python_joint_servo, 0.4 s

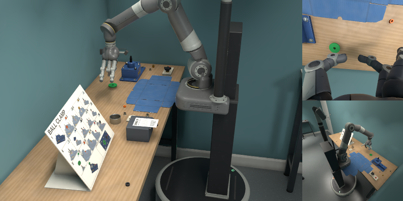R joints -15 20 -23 104 -10 68 -124, 576 -33 131, 1 0 -100, -7 100 0, 29, tips 0 -27 158, 30 124 157, 0 25 160, -30 125 157. Torso joints 666. Base. Camera -110 1823 953, 21 -87 -45, -97 -23 -1
arm.servo_j([-0.265, 0.351, -0.395, 1.808, -0.171, 1.182, -2.156])
arm.gripper.move(0.029)
arm.move_thumb(0.000, -0.027, 0.158)
arm.move_index(0.030, 0.124, 0.157)
arm.move_middle(0.000, 0.025, 0.160)
arm.move_ring(-0.030, 0.125, 0.157)
torso.move(0.666)
base.move(0.000, 0.000, 0.000)

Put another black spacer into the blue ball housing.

arm.servo_j([-0.345, 0.220, -0.306, 2.009, -0.205, 1.086, -2.233])
arm.move_thumb(0.000, -0.028, 0.158)
